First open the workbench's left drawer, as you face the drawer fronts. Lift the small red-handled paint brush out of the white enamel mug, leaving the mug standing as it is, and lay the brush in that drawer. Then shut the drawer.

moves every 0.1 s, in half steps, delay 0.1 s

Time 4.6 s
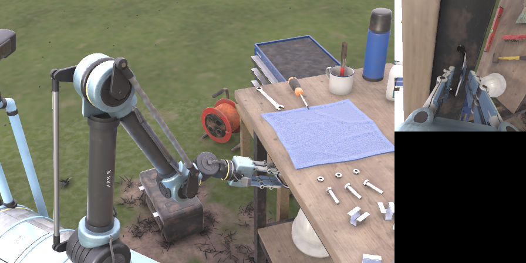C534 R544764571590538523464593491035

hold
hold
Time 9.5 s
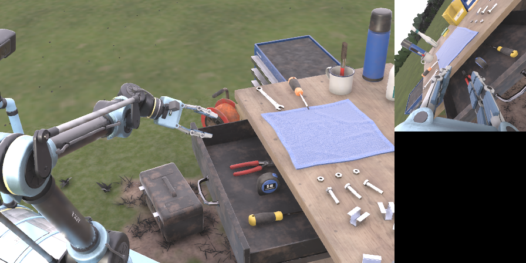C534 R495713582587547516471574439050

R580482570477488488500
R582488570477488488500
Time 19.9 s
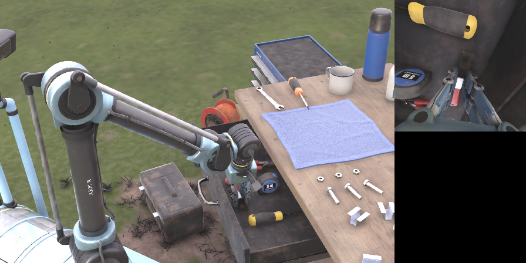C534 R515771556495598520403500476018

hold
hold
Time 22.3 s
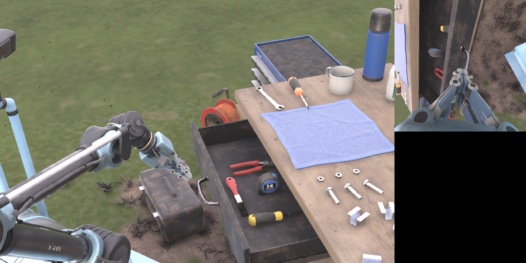C534 R472743552561577520425564483000

R497576507500502476500
R511562506498502480500
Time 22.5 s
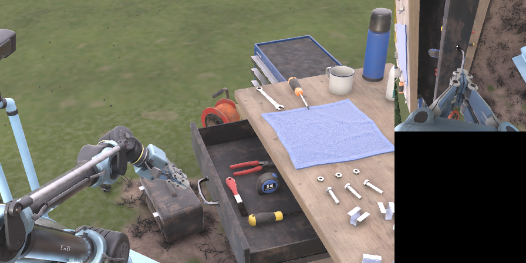C534 R470750552568571519431570484000

R526542507500502488500
R536524510
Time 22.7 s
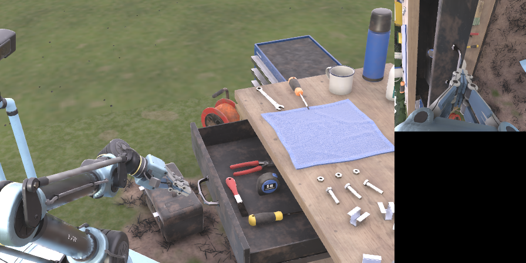C534 R472757553574565519437576484000

R541510513
R546502516
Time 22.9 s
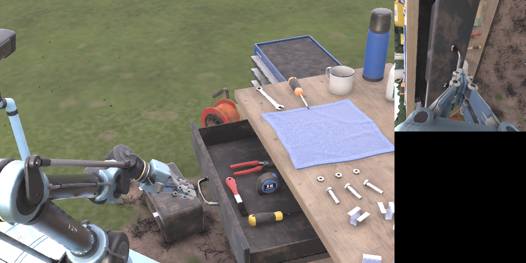C534 R477760554575564519438577485000

R560498517500500498500
R575498523501500494500
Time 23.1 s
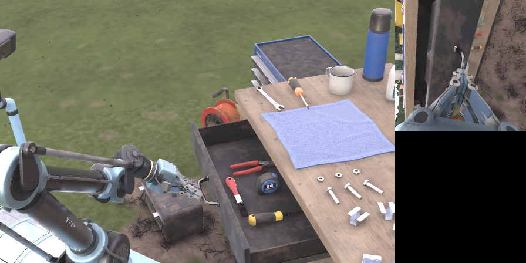C534 R481761555575564519438577485000

R586500527502500489500
R588500526502500489500
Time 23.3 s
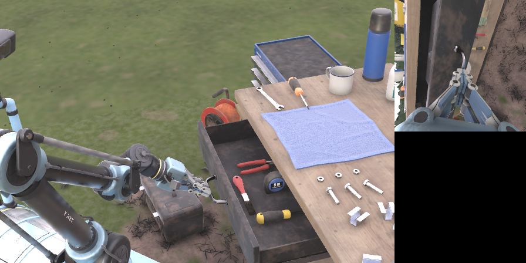C534 R489761557576562519440578485000

R591500528502502489500
R591500528502502489500
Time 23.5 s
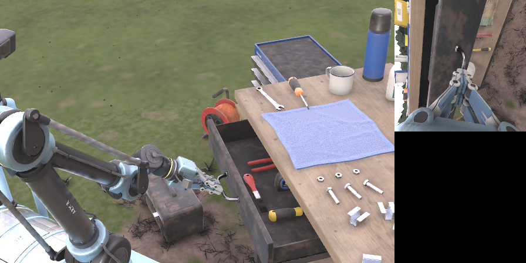C534 R500761560579558520443581486000

R591500528502500491500
R593500528501500492500
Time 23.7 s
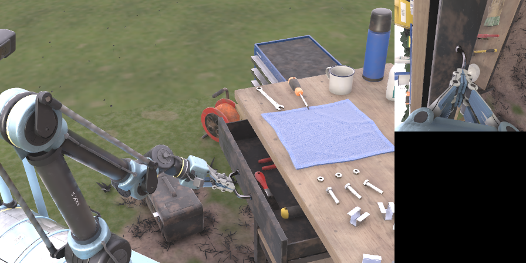C534 R510761562581555520447584487000

R593500528500500490500
R593502528502502489500
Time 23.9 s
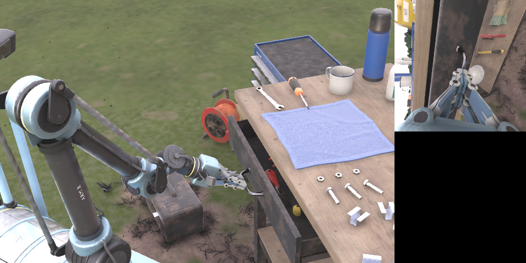C534 R517761564582553521448585487000

R584502527502502491500
R576500525501500494500
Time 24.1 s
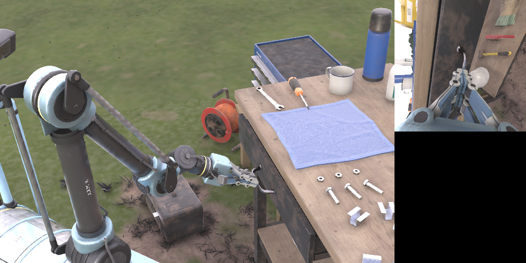C534 R529761566585549521452587488000

R561500521501500496500
R550500519
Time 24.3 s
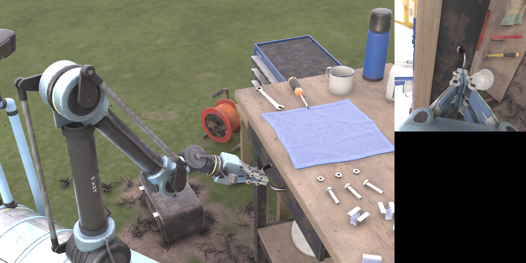C534 R534762568585548521454588488000

R537500515
R527500513
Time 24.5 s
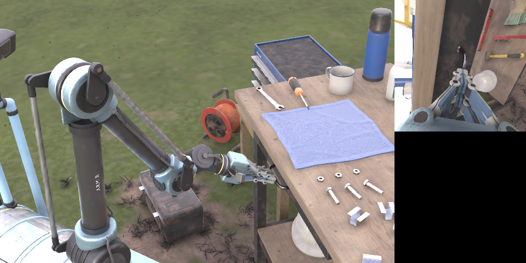C534 R540762569586547521455588489000

hold
R512500508
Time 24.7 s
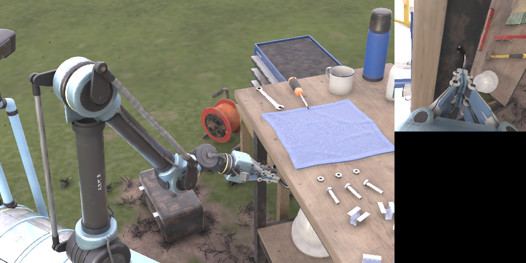C534 R542762570586547521454588489000

hold
hold
R493490503
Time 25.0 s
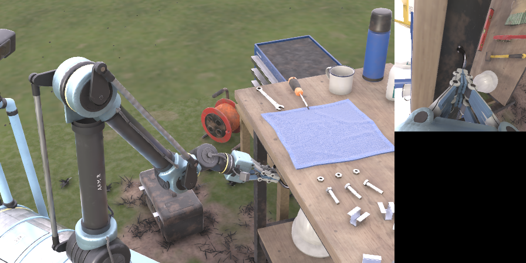C534 R542762570586547521454588489000

R471478497
R439466489
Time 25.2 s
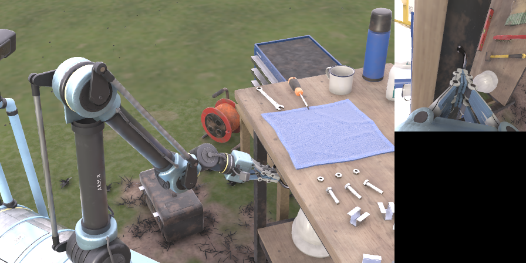C534 R541761570586547521454588489000

R419458482500498500540
R411454480500498500540
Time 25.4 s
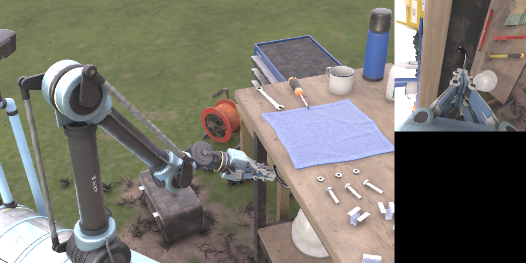C534 R536758568586547521454588489000

R411454480500500500540
R411454482500500500540
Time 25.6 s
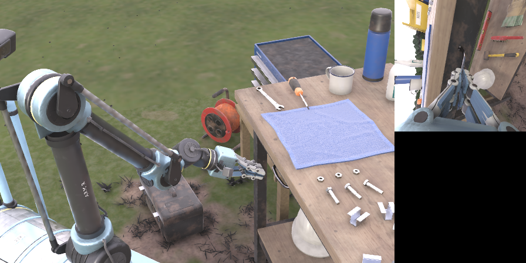C534 R524752565586547521454588489025

R417456483500500500540
R435466488500500498540
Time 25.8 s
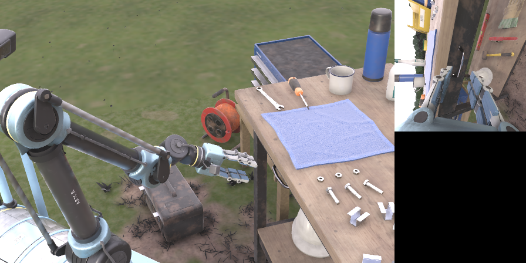C534 R515747563586547521454588489057

R456476492500500498540
R477488498500498500532
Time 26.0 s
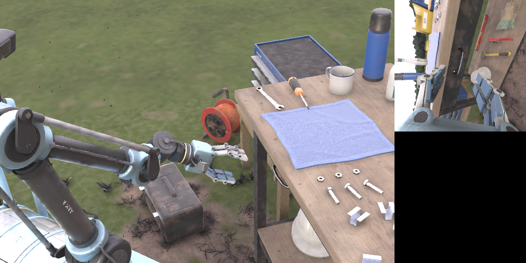C534 R510744562586547521454588489088

R490496502
hold
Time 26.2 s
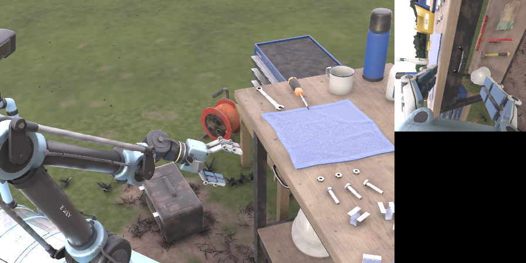C534 R508743561586547521454588488114

hold
hold
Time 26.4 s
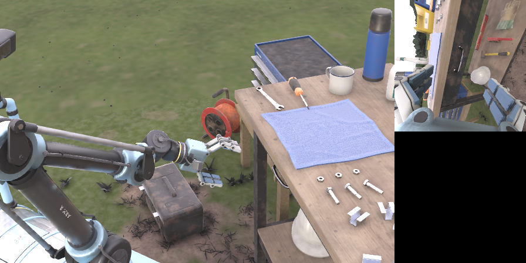C534 R508743562586547521454588488120

hold
hold
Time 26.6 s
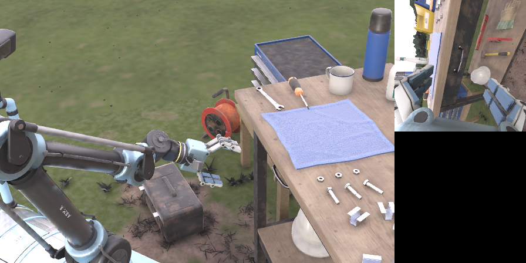C534 R508743562586547521454588488120

R496498503
hold
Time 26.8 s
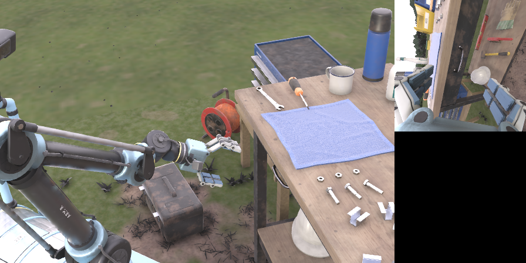C534 R508743562586547521454588488120

hold
hold
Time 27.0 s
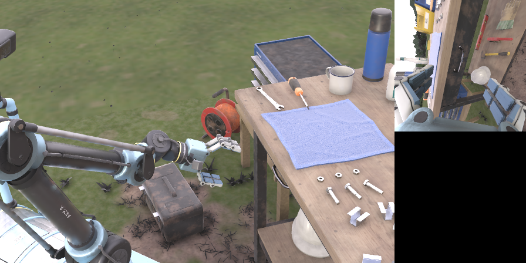C534 R508742562586547521454588488120

done
